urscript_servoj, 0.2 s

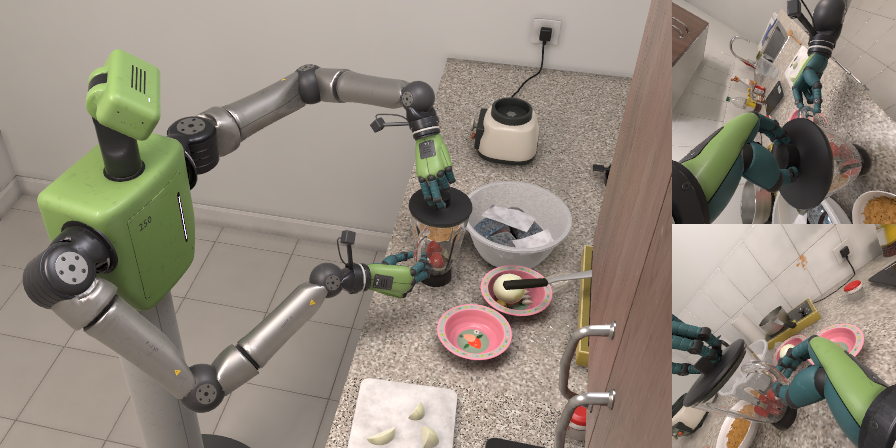R joints 43 -4 -58 86 0 -39 115, 565 275 145, 14 96 -26, 99 -15 -1, 12, tips 15 32 124, 24 59 126, 6 59 125, -10 40 59, -21 40 53. L joints 88 73 -73 92 110 -66 -60, 569 382 237, 35 9 -93, -33 94 -4, 35, tips 14 -19 124, 23 -68 125, 6 -70 126, -10 -43 56, -22 -42 51. Camera 998 -985 1388, -34 68 -65, 90 43 -2
servoj([0.7423, -0.0756, -1.0198, 1.5043, 0.0062, -0.6833, 2.0065]) # right
rq_move(223) # right
set_thumb([0.015, 0.032, 0.124]) # right
set_index([0.024, 0.059, 0.126]) # right
set_middle([0.006, 0.059, 0.125]) # right
set_ring([-0.010, 0.040, 0.059]) # right
set_little([-0.021, 0.040, 0.053]) # right
servoj([1.5407, 1.2709, -1.2737, 1.6040, 1.9222, -1.1570, -1.0491]) # left
rq_move(162) # left
set_thumb([0.014, -0.019, 0.124]) # left
set_index([0.023, -0.068, 0.125]) # left
set_middle([0.006, -0.070, 0.126]) # left
set_ring([-0.010, -0.043, 0.056]) # left
set_little([-0.022, -0.042, 0.051]) # left

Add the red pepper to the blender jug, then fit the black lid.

servoj([0.7431, -0.0773, -1.0203, 1.5013, 0.0063, -0.6818, 2.0062]) # right
rq_move(254) # right
set_thumb([0.018, 0.054, 0.116]) # right
set_index([0.022, 0.046, 0.121]) # right
set_middle([0.005, 0.048, 0.121]) # right
set_ring([-0.010, 0.041, 0.057]) # right
set_little([-0.021, 0.041, 0.052]) # right
servoj([1.5203, 1.2773, -1.2761, 1.6084, 1.9226, -1.1376, -1.0603]) # left
rq_move(202) # left
set_thumb([0.015, -0.047, 0.116]) # left
set_index([0.022, -0.056, 0.122]) # left
set_middle([0.006, -0.054, 0.119]) # left
set_ring([-0.011, -0.043, 0.055]) # left
